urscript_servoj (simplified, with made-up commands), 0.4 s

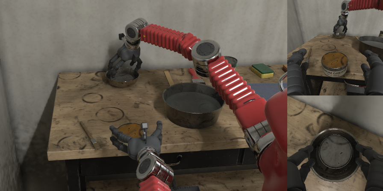R joints -18 110 8 38 -70 66 -71, 411 -917 67, 20 -39 -90, -89 -46 0, 97, tips 19 -58 147, 18 55 147, -18 58 147, -18 -58 147. L joints 90 -8 -86 90 -144 19 -46, 414 -398 96, 8 -99 -14, -100 -9 0, 126, tips 18 74 147, 18 -74 147, -18 -74 147, -18 74 146. Torso joints 278. Camera 531 543 758, -13 -86 -49, -99 13 2
right: servoj([-0.3115, 1.9217, 0.1380, 0.6604, -1.2291, 1.1585, -1.2387])
right: rq_move(59)
right: set_thumb([0.019, -0.058, 0.147])
right: set_index([0.018, 0.055, 0.147])
right: set_middle([-0.018, 0.058, 0.147])
right: set_ring([-0.018, -0.058, 0.147])
left: servoj([1.5748, -0.1444, -1.5010, 1.5785, -2.5091, 0.3232, -0.8051])
left: rq_move(0)
left: set_thumb([0.018, 0.074, 0.147])
left: set_index([0.018, -0.074, 0.147])
left: set_middle([-0.018, -0.074, 0.147])
left: set_ring([-0.018, 0.074, 0.146])
set_torso([0.278])

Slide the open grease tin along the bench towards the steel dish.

right: servoj([-0.0844, 1.9089, 0.0232, 0.7974, -1.3377, 1.2008, -1.1573])
right: rq_move(62)
right: set_thumb([0.018, -0.056, 0.147])
right: set_index([0.018, 0.056, 0.147])
right: set_middle([-0.018, 0.056, 0.146])
right: set_ring([-0.018, -0.056, 0.146])
left: servoj([1.5748, -0.1445, -1.5015, 1.5776, -2.5085, 0.3225, -0.8052])
left: set_middle([-0.018, -0.074, 0.146])
left: set_ring([-0.018, 0.073, 0.146])
